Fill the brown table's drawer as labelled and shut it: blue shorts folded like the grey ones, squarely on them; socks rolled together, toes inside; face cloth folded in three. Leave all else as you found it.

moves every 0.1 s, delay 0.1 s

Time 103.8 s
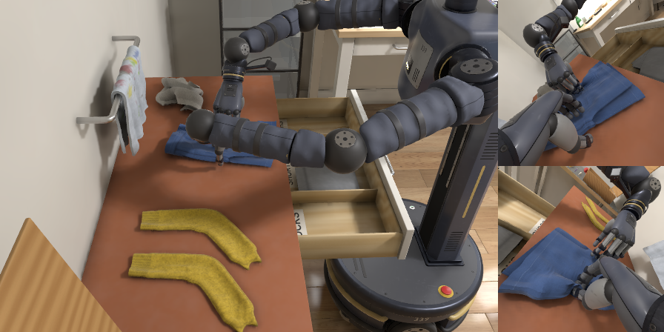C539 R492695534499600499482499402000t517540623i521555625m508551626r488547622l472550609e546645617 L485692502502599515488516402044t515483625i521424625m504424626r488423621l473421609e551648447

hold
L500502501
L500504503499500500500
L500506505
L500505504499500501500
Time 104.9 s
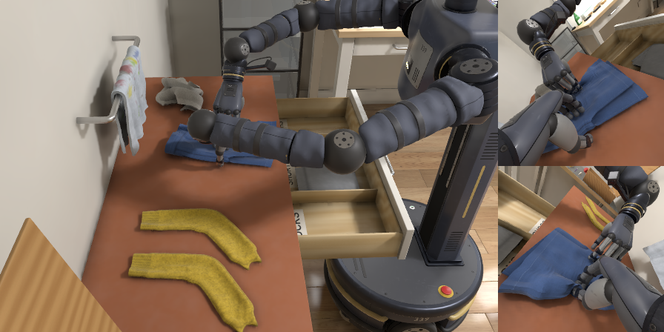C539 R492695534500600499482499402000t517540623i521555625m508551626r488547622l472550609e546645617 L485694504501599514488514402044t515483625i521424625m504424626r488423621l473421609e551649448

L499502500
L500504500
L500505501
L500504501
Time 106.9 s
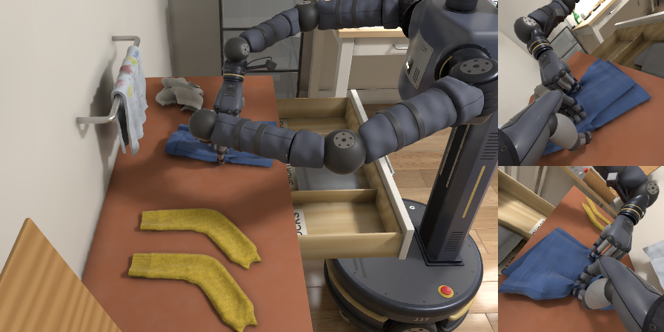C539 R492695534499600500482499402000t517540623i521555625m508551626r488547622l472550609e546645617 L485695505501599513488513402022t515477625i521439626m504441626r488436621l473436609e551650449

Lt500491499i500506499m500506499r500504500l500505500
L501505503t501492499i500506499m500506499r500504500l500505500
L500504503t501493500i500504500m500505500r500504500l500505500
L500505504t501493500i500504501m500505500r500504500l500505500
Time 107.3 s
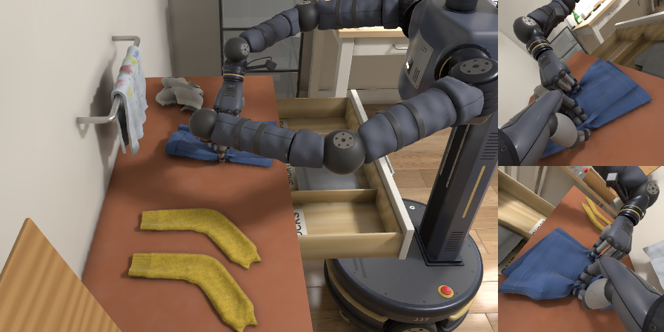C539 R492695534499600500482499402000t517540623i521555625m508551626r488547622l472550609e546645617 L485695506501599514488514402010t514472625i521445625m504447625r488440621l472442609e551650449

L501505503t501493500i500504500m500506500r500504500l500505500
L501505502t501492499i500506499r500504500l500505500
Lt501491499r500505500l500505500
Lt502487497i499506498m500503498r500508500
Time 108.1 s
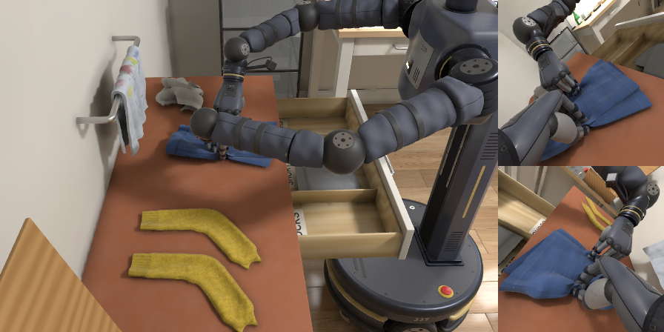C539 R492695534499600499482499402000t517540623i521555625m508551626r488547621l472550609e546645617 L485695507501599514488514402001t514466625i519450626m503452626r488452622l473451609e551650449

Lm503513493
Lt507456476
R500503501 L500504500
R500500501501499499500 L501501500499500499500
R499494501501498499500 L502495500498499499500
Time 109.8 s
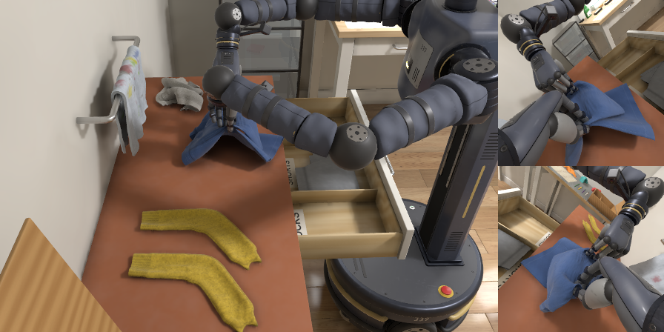C539 R491670535500600500498500400000t517540623i520555625m508551626r488548622l472549609e543634614 L491671506500600507500507400000t514465625i521450626m504451627r488453622l473452609e553639439

hold
hold
hold
R498502500 L499501499
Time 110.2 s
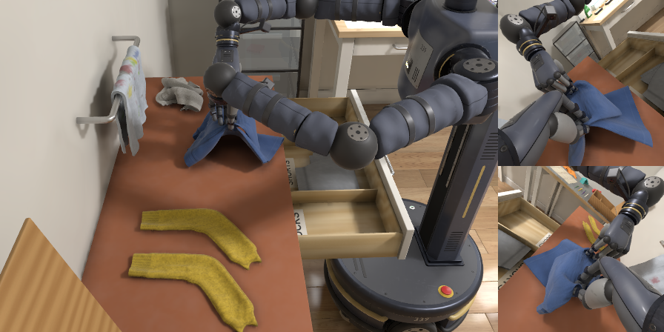C539 R491670535501600500498500400000t517540623i520555625m508551626r488548622l472549609e543633614 L491670506500600507500507400000t514465625i521450626m504451627r488453622l473452609e553638439

R496503500 L496503500
R494506500500501500500 L493507500
R492509500 L491509500
R490511500500502501500 L490510500500501500500
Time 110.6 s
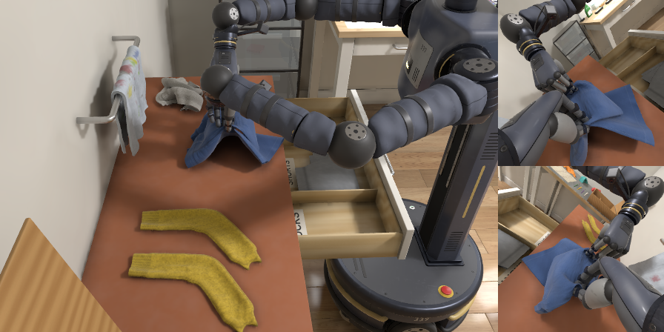C539 R489672535501600500497500400000t517540623i520555625m508551626r488548622l472549609e543634612 L488673506500600507500507400000t514465625i521450626m504451627r488453622l473451609e552639441

R490512500 L490511500
R491512500500502500500 L490511501500501500500
R492511500 L490511500
R492511500500502501500 L491512501500502500500
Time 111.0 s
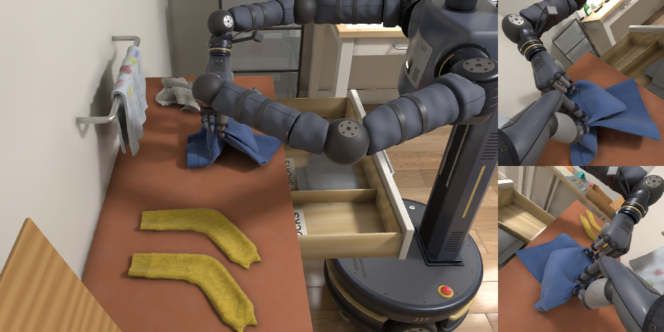C539 R484678535501600500495500400000t517540623i520555625m508551626r488547622l472549609e542637609 L484677506501600507499507400000t514465625i521450626m504451626r488453622l473452609e550641446

R492512500500502501500 L491512501501502500500
R493513500500502500500 L491512501501502501500
R494512500500502500500 L491512500501502501500
R494512500 L492513500501502500500
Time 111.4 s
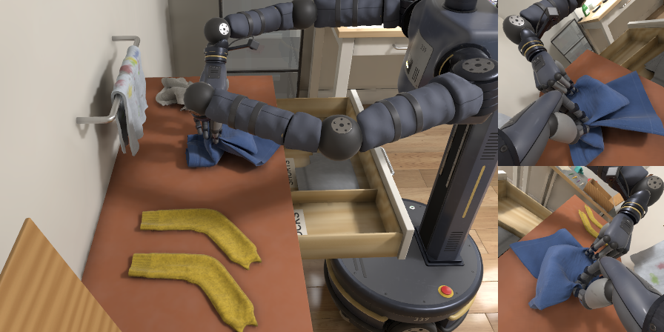C539 R482682535500600500492500400000t517540623i520555625m508551626r488547622l472549609e542639608 L480682507501600508496508400000t514465625i521450626m504451626r488453622l473452609e548642450

R496513500500502500500 L493513501501502500500
R497514500 L494513501
R499513500500501501500 L496513501
R500513500 L498514501500501500500
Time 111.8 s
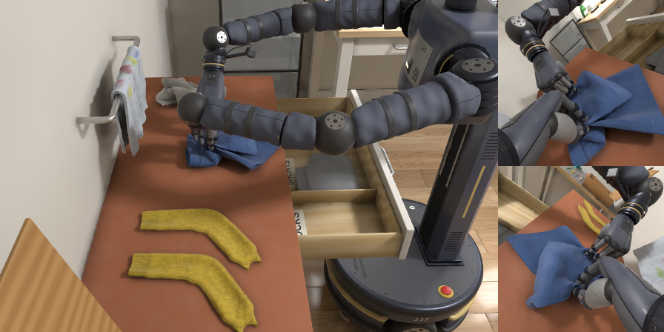C539 R480689535500600500490500401000t517540623i520555625m508551626r488547621l472549609e542642606 L477689507501600510494510401000t514465625i521450626m504451626r488453622l473452609e547644457

R500513500 L499514500
R500509500e499501499 L500511500
R500505500 L500507500
R500503500
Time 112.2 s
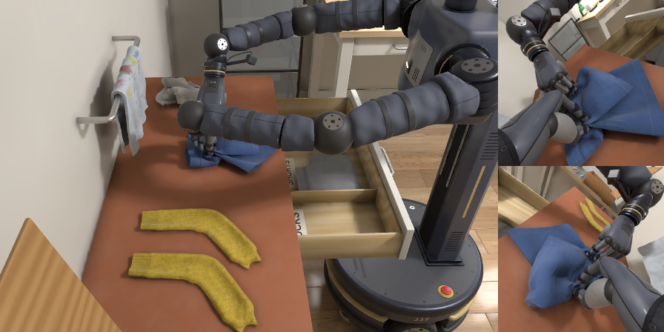C539 R480693535499600500490500401000t517540623i520555625m508551626r488547621l472549609e543643606 L477692507501599510493510401000t514465625i521450626m504451626r488453621l473452609e546645459

R500502500 L500504500
hold
hold
R500499500 L501503499
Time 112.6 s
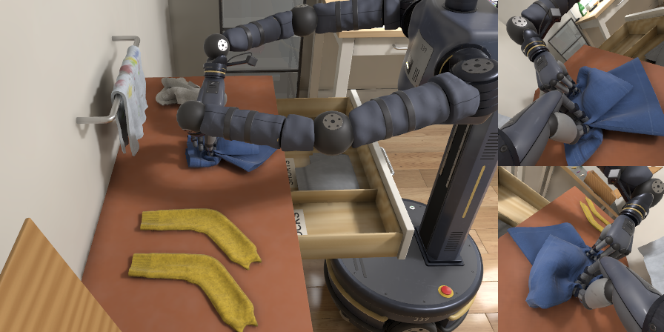C539 R480693535499600500489500401000t517540623i520555625m508551626r488547621l472549609e543644606 L477693507501599510493510401000t514465625i521450626m504451626r488453621l473452609e546645459

R500496500 L503500499500499500500
R502492500500499499500 L505495499
R505485499 L508488499499499500500
R509481499500498500500 L512483499498498500500
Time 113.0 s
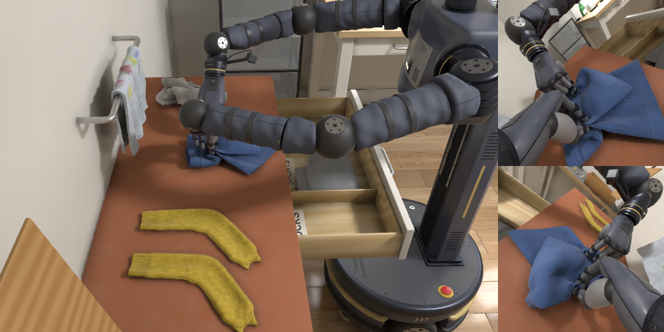C539 R481691535500600500490500400000t517540623i520555625m508551626r488547621l472549609e543643606 L478691507500600510494510401000t514465625i521450626m504451626r488453621l473452609e547646456

R512483499500497500500 L516483499498498500500e507495476
R513487499500497499500 L519488499498498500500e508495475
R515493499500498499500 L520494499499498500500
R518499499500498500500 L521499498500498499500
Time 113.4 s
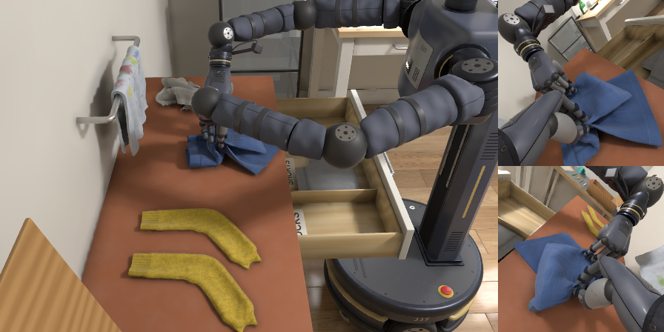C539 R486684534500600500494500400000t517540623i520555625m508551626r488547621l472549609e543640610 L485685507500600506497506400000t514465625i521450626m504451626r488453621l473452609e550644447

R521502498 L523502498500498499500
R523503499500499500500 L525503499500498500500
R523504498500498499500e506501515 L525503499501498500500
R523506499e505501513 L524505499501498500500
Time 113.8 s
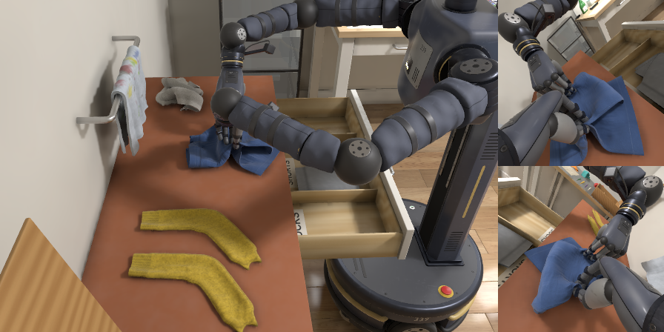C539 R495685534500600500496500400000t517540623i520555625m508551626r488547621l472549609e545641616 L495686506500600507500507400000t514465625i521450626m504451626r488453621l473452609e556646437

R520508499e505503512 L520508499
R517510499 L517510499
R511510500 L512510500500500499500
R507507500 L507508500
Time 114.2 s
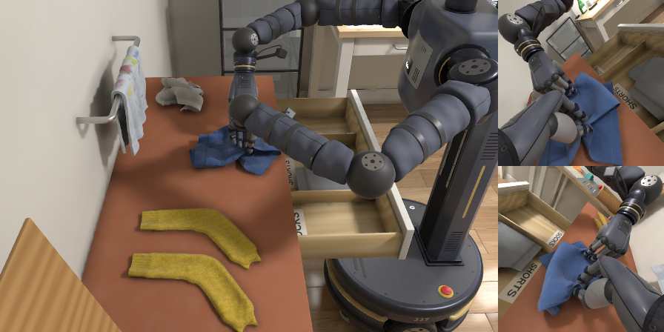C539 R503689534501600500497500400000t517540623i520555625m508551626r488547621l472549609e547642621 L504689506500600507501507400000t514465625i521450626m504451626r488453621l473452609e562649430

R503504500
L501501500
hold
hold
R501499501500499501500t503536480 L500499499t506458478i497524488m502514492l500499500
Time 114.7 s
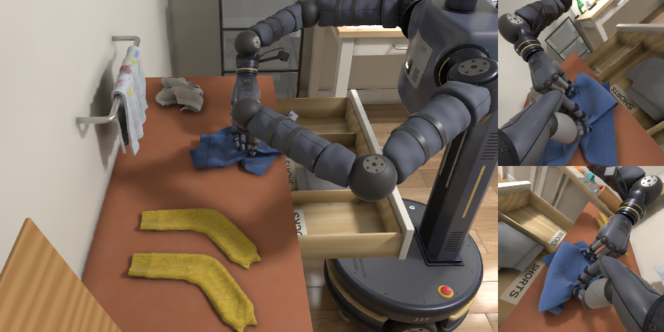C539 R504690534501600500497500400000t517540623i520555625m508551626r488547621l472549609e547644622 L505691506500600507501507400000t514465625i521450626m504451626r488453621l473452609e563650429

R501499502t501525488i500487494m497493495r499505501l499505501 L500498498t504469486i498514493m501506495r499495501l498494501
R500499503t499503498i500502499m497505499r500511501l498514501 L500497498t502492496i499496499m500491498r500489500l498485501
R500499503t498486501i500512500m498514500r499521500l500520500 L500498498t501509500i500483500m501484500r499477502l498480501
R501499503t498482501i500514500m498514499r500518500 L500498498t501513500i501482500m501486499r500482501l501485500
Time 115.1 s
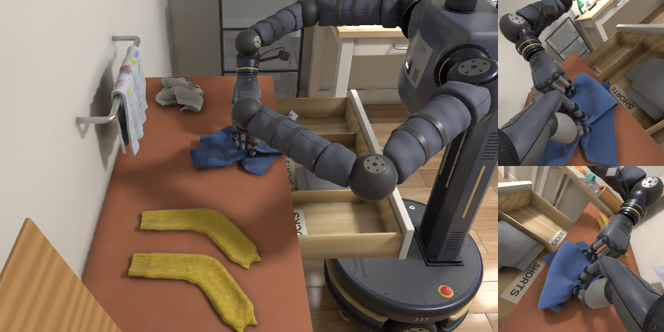C539 R504690534500600500498500400000t517541623i521556625m506553625r487552622l471554610e548644623 L505690505500600507501507400001t514464624i520448626m504448626r487449622l471446610e563650429

R501499502t498482502i500513501m499515500r500511499 L500498498t501516501i501482499m501485500r500489499l501493499
Rt499492501i500505501m499508500r501505500l501505499 Lt500507500i500493500m500492500r501496498l502495499
Rt500498500m500503500 Lt500501500i500499500m500496500
Rt500501500 Lr500499500
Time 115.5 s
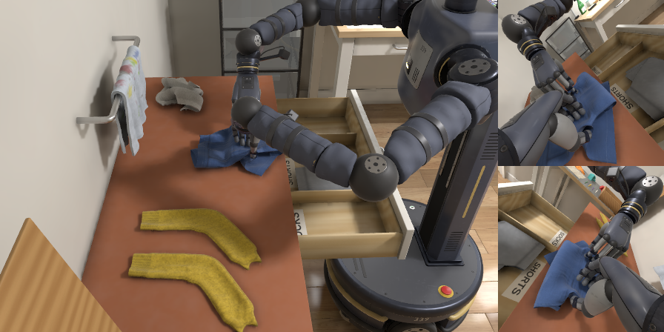C539 R504690535500600500498500400032t515523624i521571626m504569625r487569621l472570609e548643623 L505690505500600507501507400033t515477624i521428625m504430625r487431621l472431610e563650428

Rm500499500l500501500 Li500502500m500501500
hold
hold
R500493501t500494500i500506499m500507500r500506500l500507500 L500493500499499501500
R499485502499501501500t500488500i500511499m500512500r500512500l501510500 L500485499
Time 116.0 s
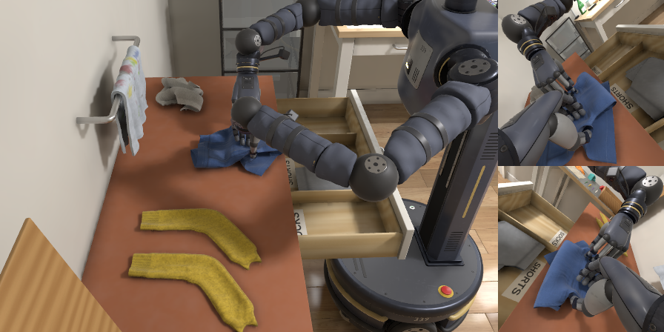C539 R504690535500600500498500400030t515524624i521570626m504569625r488570622l472572609e548643623 L505690505500600507501507400030t515476624i521431625m504431625r487430621l473428609e563650428

R498474503499503501500i500511500 L500474497499498500500e498485497
R498468504500504500500l500505500 L500467496498497500500
R496473503500508500500l500503500 L500472495498497500500
R495483502500512500500 L500483493498496500500
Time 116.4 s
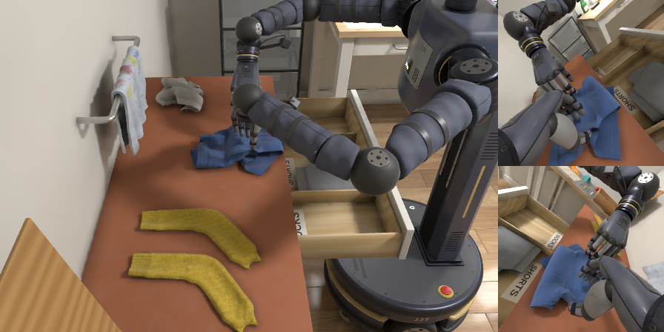C539 R504680536499600499494499400053t515513624i521581626m504581625r488581622l473582609e548639625 L505680504499600505504505400030t515476624i521431625m504431625r487430621l473428609e562644427

R493490501500515500500 L499490491499495500500
R493492500500517500500e501489504 L499492489499494500500
R492493500500518500500e501486504 L499493486499494500500
R491493500500518500500e501489503 L499494484500494500500
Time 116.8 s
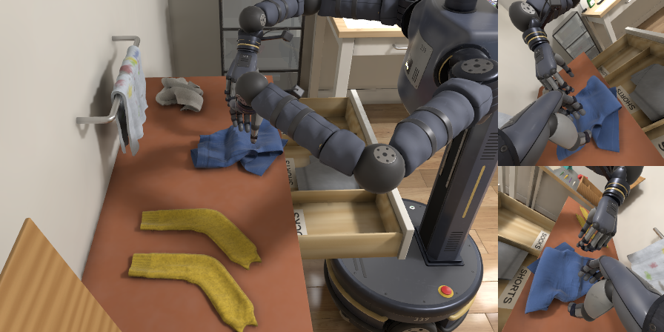C539 R501674537499600500473500404054t515512624i521581626m504581625r488582622l473583609e548634627 L504674500499600503512503401030t515476624i521431625m504431625r487430621l473428609e564641424

R490494500500518500500e499491499 L498495482500494500500
R489495499500518500500 L498495481500494500500
R489496498500518500500 L498495478499494499500
R488496498499518500500 L498496477499494499500
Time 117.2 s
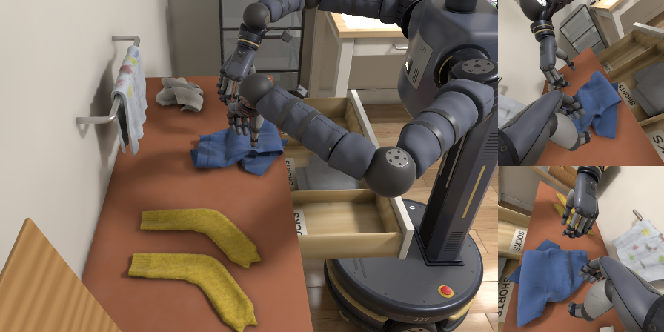C539 R496671537499600500445500417054t515512624i521581626m504581625r488582622l473583609e548629626 L504671491499600502522502402030t515476624i521431625m504431625r487430621l473428609e569639419

R487496498500518500500 L498496475499494500500
R486497497500518500500 L498497473499494500500
R485497496500518500500 L497498470500495500500e512494489
R484497496500518500500 L497498468500495500500
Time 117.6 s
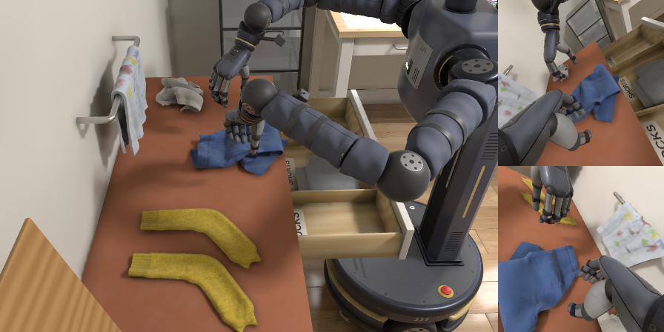C539 R490670535500600499424499435054t515512624i521581626m504581625r488582622l473583609e546627622 L503670479499600501531501405030t515476624i521431625m504431625r487430621l473428609e574638414

R483498496500518500500 L497498467499494500500
R482499495500518500500 L497499466499494500500
R482499494500517501500 L496499465500494500500
R483499494500516501500 L496499465500494500500
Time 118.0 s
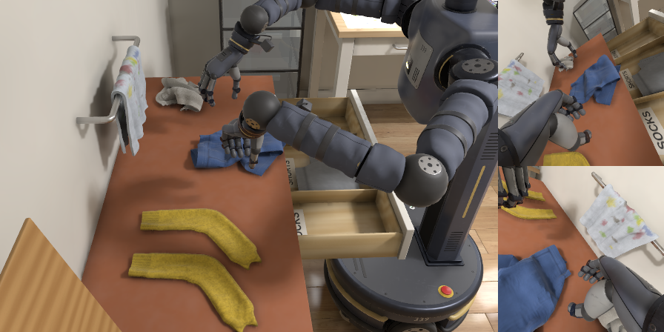C539 R483669534500600499411500454054t515512624i521581626m504581625r488582622l473583609e544625616 L502669467499600500538501407030t515476624i521431625m504431625r487430621l473428609e578637411

R487499495500512500500e496493483 L497499473499496500500
R491499497500508500500e498494489 L499499483499498500500
L499499493
hold
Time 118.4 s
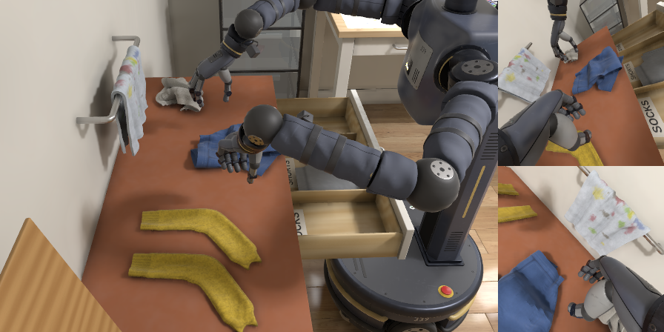C539 R477669531500600499404499472054t515512624i521581626m504581625r488582622l473583609e542623609 L501669455499600500543500410030t515476624i521431625m504431625r487430621l473428609e582637409

L500500501
hold
Rt500505500i500496500m500496500r500496500l500495500 L500500501t500503500i500497500m500497500r500497500l500497500
R500500502500498500500t500506500i500495500m500495500r500495500 L498500507
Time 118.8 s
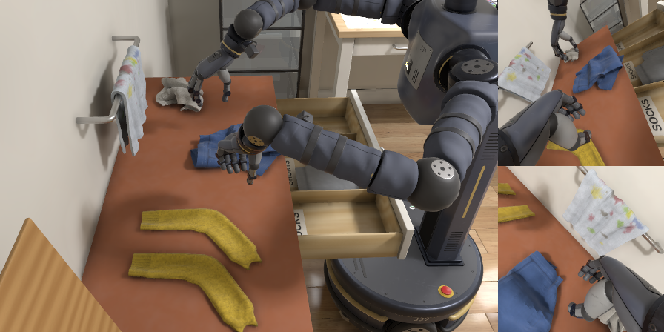C539 R477669531499600499404499472054t515512624i521581626m504581625r488582622l473583609e542623609 L501669454499600500544500410030t515476624i521431625m504431625r487430621l473428609e582637409

R501500506500496500500r500495500l500495500 L495501516500501499500
R502501511500494500500t500501500i500499500m500500501r500496500l500497500 L490502529499502499500e483498512
R502501515500491500500t501510499i500494499m500497500 L486502539499503500500
R502500517500490500500t500502500i500497500m500498500 L484502544499504500500
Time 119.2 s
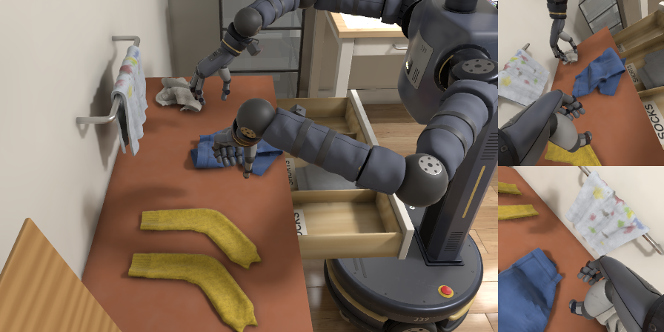C539 R478669535499600499407499464043t515518624i521576626m504577626r488576622l473577609e543624614 L496669465500600499541499409036t515479624i521428625m504428625r487427621l473425609e575636414

R502500517500489500500t500509499i500494499m500496499 L484504544499504500500
R501501516500489499500t499497500i500501500m500499500 L484505543499504500500
R502501516501489499500t500497500 L485506541499503500500
R502501515500489500500 L485506539499503499500e477499528
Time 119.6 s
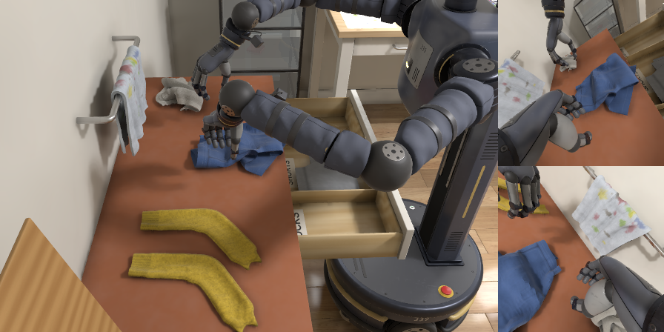C539 R478669543500600500414500449037t515521624i521573625m504574625r488575622l473577609e545626621 L489672484501600497536497407036t515479624i521428625m504428625r487427621l473425609e563638425

R502501514500488500500 L486506537499504500500e477497529
R501502514500489500500 L486506536499504500500
R501501513500489500500 L487508534499504500500
R502502513500488500500 L487508532499504500500
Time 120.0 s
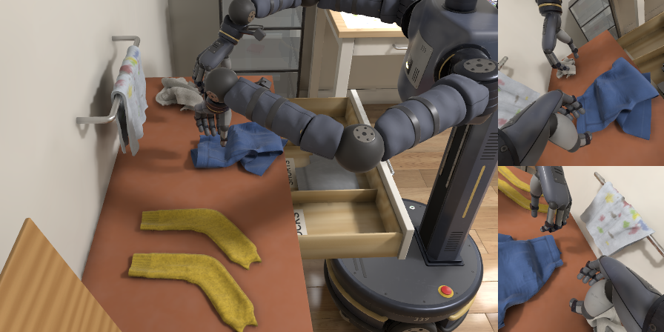C539 R479670548500600500423500437040t515519624i521574625m504574625r488575622l473577609e547628625 L484674498502600496531495405036t515479624i521428625m504428625r487427621l473425609e555637435

R502502512500488500500 L487509530499504500500
R501502512499486500500 L488509528499503500500
R500503511498484501500 L489510526500503500500
R499505511498484502500 L489512525500503500500
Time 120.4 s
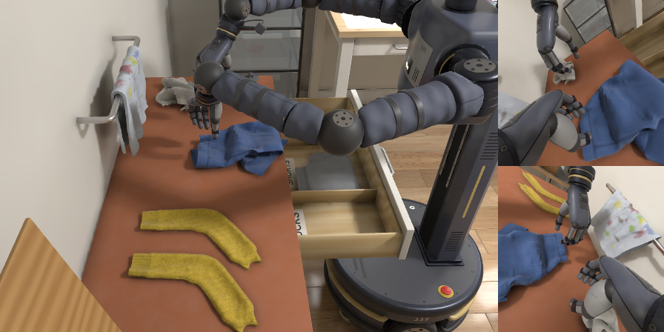C539 R479671553499600499437499422040t515519624i521574625m504574625r488575622l473577609e549630629 L478678511502600494526494404036t515479624i521428625m504428625r487427621l473425609e548638449

R498505511498483501500 L489514524499503500500
R498505510498483501500 L490514521499503501500
R498505508498485501500 L491513518500503501500
R499504506498489501500 L494510512500502500500
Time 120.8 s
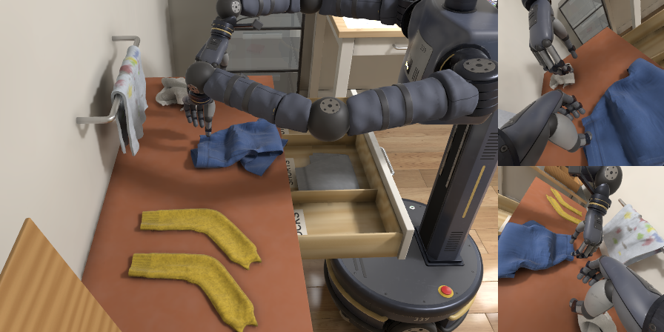C539 R478673558498600495458495409040t515519624i521574625m504574625r488575622l473577609e550635630 L473684520502600493521493402036t515479624i521428625m504428625r487427621l473425609e544639463

R499503504499493501500 L497506508500502500500
L498503503
R500500500500499500500
hold
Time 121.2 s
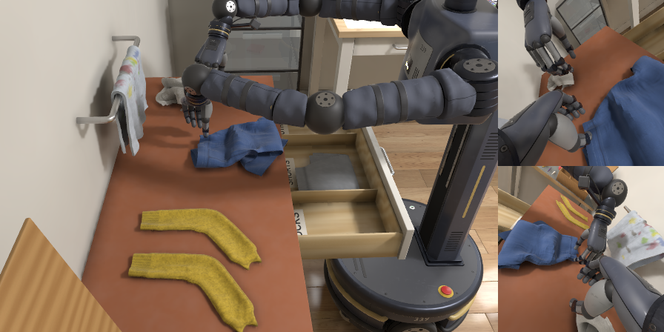C539 R478674559498600493467493406040t515519624i521574625m504574625r488575622l473577609e549637629 L471687523502600494518493402036t515479624i521428625m504428625r487427621l473425609e543639470

hold
hold
hold
L500505500
L500510500
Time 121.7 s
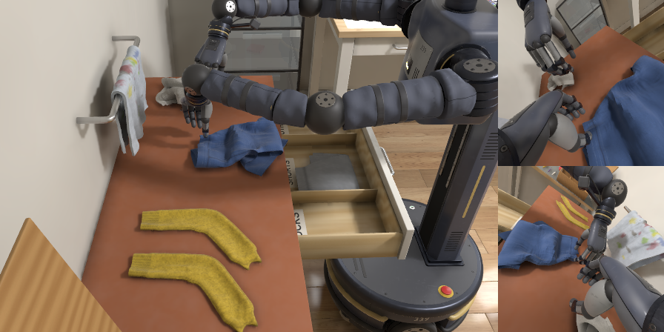C539 R478674559498600493467493406040t515519624i521574625m504574625r488575622l473577609e549637629 L471687523502600494519493402036t515479624i521428625m504428625r487427621l473425609e543639470

L499512501
L499511500499500501500
L500511500
L500511500
